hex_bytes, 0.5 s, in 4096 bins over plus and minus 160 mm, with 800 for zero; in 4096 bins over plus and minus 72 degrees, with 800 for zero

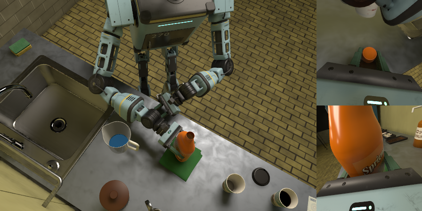R 210 1021 280, 78 10 -62, -63 0 -78, 73. L 76 1122 477, -72 57 -41, -49 1 87, 39. Camera 1138, 7 90 43, 100 -8 0

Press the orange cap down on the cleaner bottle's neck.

8008008008008008006CC8678097608278017E3FFF
